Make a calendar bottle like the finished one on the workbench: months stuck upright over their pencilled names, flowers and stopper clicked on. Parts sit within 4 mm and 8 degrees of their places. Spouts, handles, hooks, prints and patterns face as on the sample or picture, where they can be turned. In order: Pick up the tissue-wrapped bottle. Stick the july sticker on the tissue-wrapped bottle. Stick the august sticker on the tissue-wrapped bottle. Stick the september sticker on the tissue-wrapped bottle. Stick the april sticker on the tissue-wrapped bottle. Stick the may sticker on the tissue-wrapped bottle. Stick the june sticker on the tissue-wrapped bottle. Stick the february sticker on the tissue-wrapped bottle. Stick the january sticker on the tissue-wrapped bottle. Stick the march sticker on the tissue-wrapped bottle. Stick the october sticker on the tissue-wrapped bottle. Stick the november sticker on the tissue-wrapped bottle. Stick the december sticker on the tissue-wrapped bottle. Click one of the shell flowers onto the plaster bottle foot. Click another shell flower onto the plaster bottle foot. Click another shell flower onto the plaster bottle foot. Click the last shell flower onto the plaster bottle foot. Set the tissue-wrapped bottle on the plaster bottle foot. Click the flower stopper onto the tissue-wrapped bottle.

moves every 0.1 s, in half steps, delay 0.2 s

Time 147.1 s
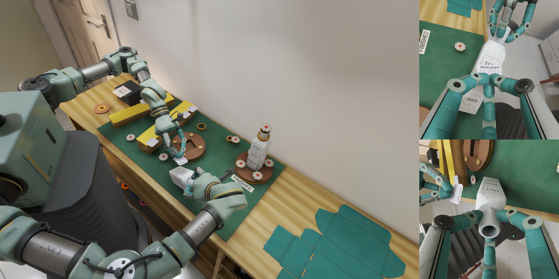C549 R494677355461571559507567426023t500481646i517511646m483511646e462632275 L479674382543553427462437432001t500508646i507497646m492495647e416642484

Rt502513494 L504502483502510472500
Rt502514493i482489490m521489488
Rt502513494i483490491m519490489
Rt502513494
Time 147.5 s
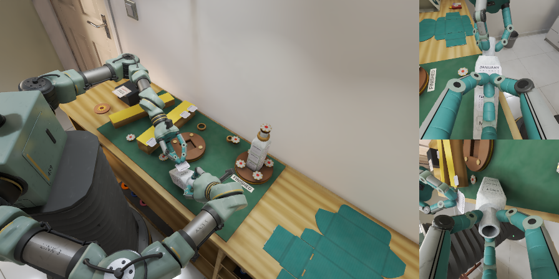C549 R494677355461571559507567426023t500481646i517511646m483511646e462632275 L480674377547542423438453437001t500508646i507497646m492495647e416647483

Rt502514493i482490490m521489488
Rt502517491i478487487m524487485 L501502496499500502500
Rt502516492i480488488m523488486 L505510489499500504500
Rt502513494i483490491m519490489 L506518487504500508500
Rt502513494 L503524492515500510500
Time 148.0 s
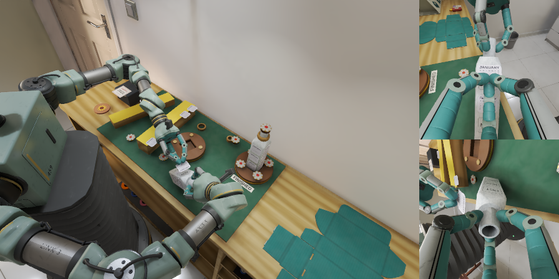C549 R494677355462571559507567426023t500481646i517511646m484511646e462632275 L481675377547542423439453437001t500508646i507497646m492495647e417647483

Rt502514493i482490490m521489488 L501524496523500513500e533460476
Rt502516492i479488488m523487486 L499522497529500517500
Rt502513494i483490491m519489489 L500518493531500518500
Rt502513494 L502514489529500517500
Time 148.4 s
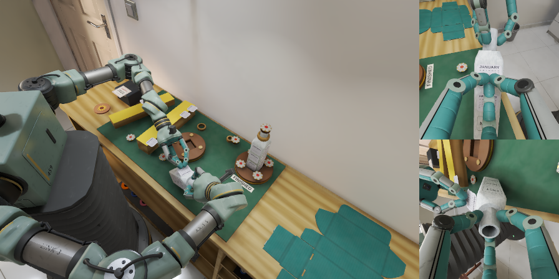C549 R494677355461571559507566426023t500481646i517511646m484511646e462632275 L482680376543554428442456432001t500508646i507497646m492495647e422642479

Rt501513494 L503510488524500514500
Rt501513494 L502506489517500511500
Rt501513494 L502504494512500508500
Rt501513494m520490489 L501504496508500506500
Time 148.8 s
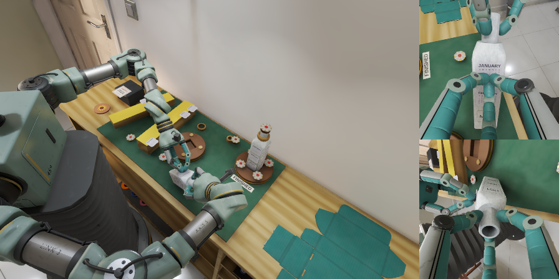C549 R494677355461571559507567426023t500481646i517511646m483511646e462632275 L483683374537569438446461425001t500508646i507497646m492495647e428634473

Rt502515493i481488490m522488487 L501502496i496501498
Rt502517491i478487487m524487484
Rt502519490i476485485m527486482
Rt502519490
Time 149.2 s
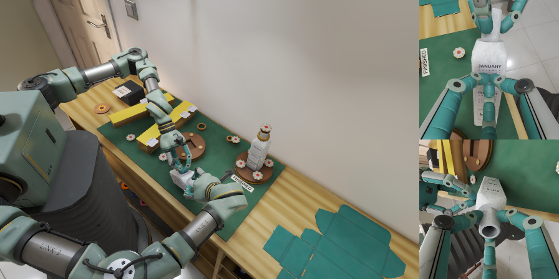C549 R494677354462571559507566426023t500482645i517511646m483511646e462632274 L483684373536572440447463424001t500508646i507497646m492495646e430632471

Rt502518491i478486487m526485483 L496500502
Rt502518491i479487488 L494496506
Rt502518491i477487487 L492496509
Rt502519490i476486485 L491498511
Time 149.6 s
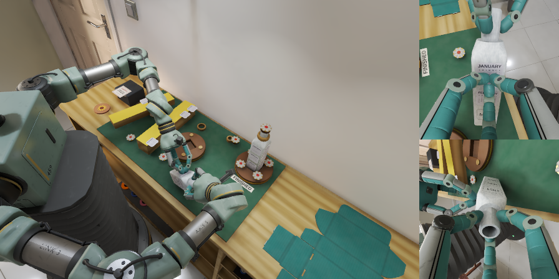C549 R494677354462571559507566426023t500482645i517511646m484511646e462632274 L483683374536572440447463424001t500508646i507497646m492495647e430632471

Rt502516492i478487488m523487486 L491500511
Rt501513494i483490491m519490489
Rt502515493i481489489m522489487
Rt502517491i478487487m524487485
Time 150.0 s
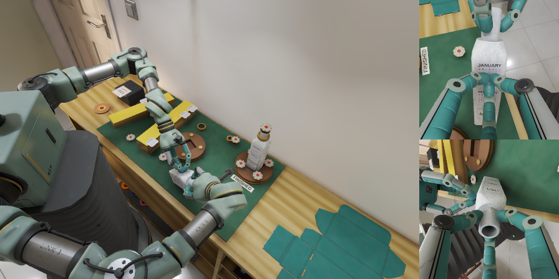C549 R494677355461571559507567426023t500481646i517511646m483511646e462632275 L482684375536572440447463424001t500508646i508497646m492495647e429632472

Rt502520490i476486485m527486483
Rt502520490
Rt502519490 L497498501t500499499i498500499m502501498
Rt502519490m526486483 L501500496501502498500t500499500i500500501m500499500
Rt502519490 L501506496t500501500i501499500m499499500
Rt502517492i479488488m524488486 L496512502t500503500i503499500m498499500
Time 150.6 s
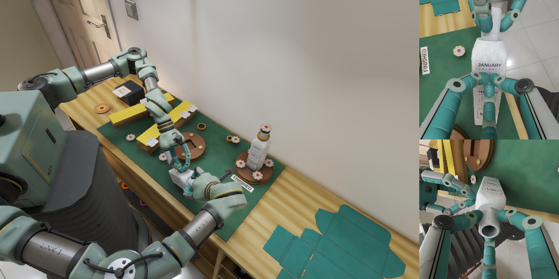C549 R494677355461571559507567426023t500481646i517511646m484511646e462632275 L482684375536572440447463424002t500509646i508497646m491495647e429632472

Rt501513494i484491492m519490489 L491518511t500505500i504498500m497498500
Rt501513494i483490491 L485524519t500509500i507495500m493496500
Rt501513494 L479524527500500500500t500515500i512490500m487492499
Rt502514493i482489490m521490488 L477516535497500498500t500515500i511489500m487492500
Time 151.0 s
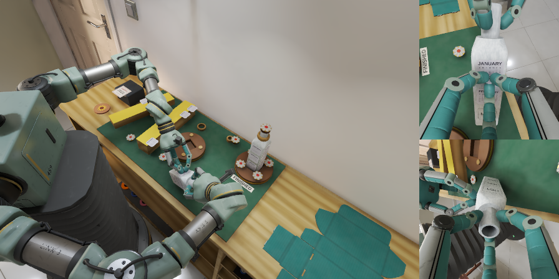C549 R494677355461571559507567426023t500481646i517511646m483511646e462632275 L482685375536571440445464425006t500512646i511498646m491495646e428634473

Rt501513494i483489491m520490489 L478494533490500493500t500508500i506494500m493495500
Rt501513494 L477482535487500491500t500500501i501499501m499499501
Rt501513494i483490491 L479478534486492503500t500497501
Rt501513494 L485480533489478527500t500497500i498501500
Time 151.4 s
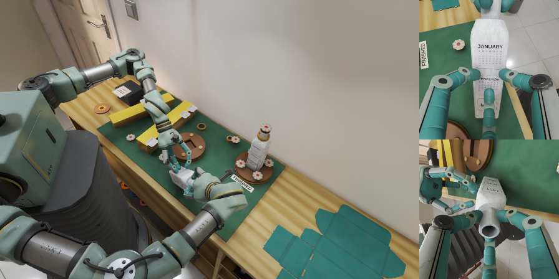C549 R494677355461571559507567426023t500481646i517511646m483511646e462632275 L479688381537568437445462426035t500527646i521487646m479487646e422637480

Rt501513494 L494486537491460549500t500498500m501501500
Rt501513494 L501492542493450565500e507468497
Rt501513494 L505496549497442570500e509468494
Rt501513494 L505498557499438569500
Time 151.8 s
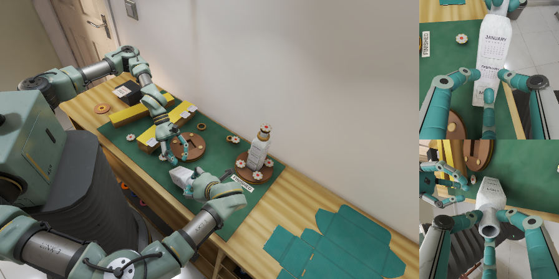C549 R494677355461571559507566426023t500481646i517511646m483511646e462632275 L477685387535571439465449421030t500523647i520488646m480488647e419635483

Rt501513494 L507496562503436567500
Rt502514493i482489490m521489488 L505500568504434565500
Rt501513494i483490491m519490489 L507500569507430562500
Rt501513494 L509502573512428558500
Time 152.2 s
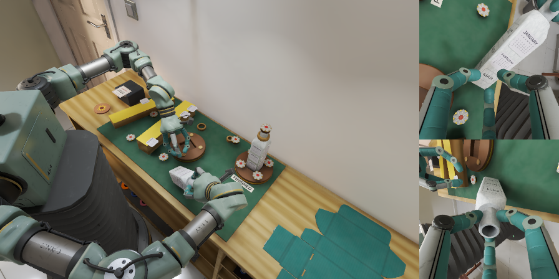C549 R494677355461571559507567426023t500481646i517511646m483511646e462632275 L478685398523583449520445419030t500523647i520488646m480488647e419629482

Rt501513494 L509502576514426555500
Rt501513494 L510502579518426553500
Rt501513494 L509502580520424549500
Rt501513494 L510502579522422546500e518466476
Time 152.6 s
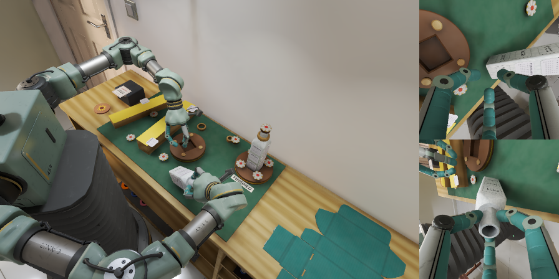C549 R494677355461571559507566426023t500481646i517511646m483511646e462632275 L479686412511592463570466437030t500523647i520488646m480489647e421625481

Rt501513494 L509504580524420543500
Rt501513494 L509502580527420539500
Rt501513494 L510502579532420536500
Rt501513494 L510504579534420532500
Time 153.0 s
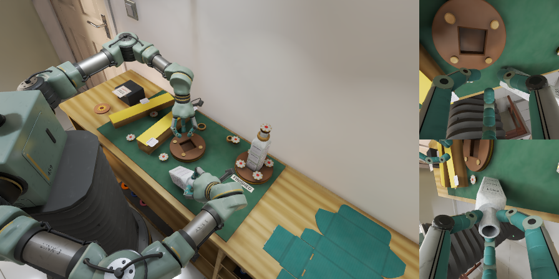C549 R494677355461571559507566426023t500481646i517511646m483511646e462632274 L481688427498597477597497476030t500523647i520488646m480489647e423619477

Rt501513494 L510506579536420529500
Rt501513494 L509504576538420526500
Rt501513494i483489491 L509504573542420521500
Rt501513494 L508506570545420518500
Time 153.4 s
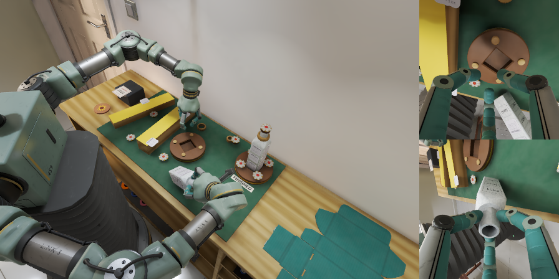C549 R494677355461571559507566426023t500481646i517511646m483511646e462632274 L483689442485599493595516527030t500523647i520488646m480489647e428616472

Rt501513494 L508508568548420515500
Rt501513494 L505508564550422512500
Rt501513494 L504510558552424508500
Rt501513494 L505510554554426505500
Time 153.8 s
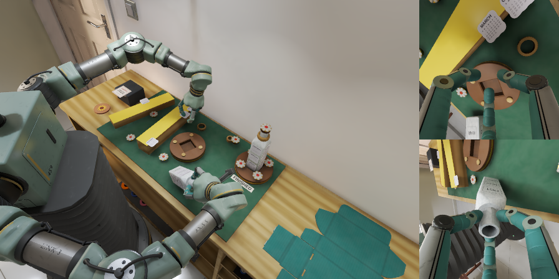C549 R494677355461571559507566426023t500481646i517511646m483511646e462632274 L484690455473596510567512573030t500523647i520488646m480489647e434616464

Rt501513494 L503514543552432501500e539544445
Rt501513494 L499520531544442498500
Rt501513494 L496520517533460498500
Rt501513494 L494512508
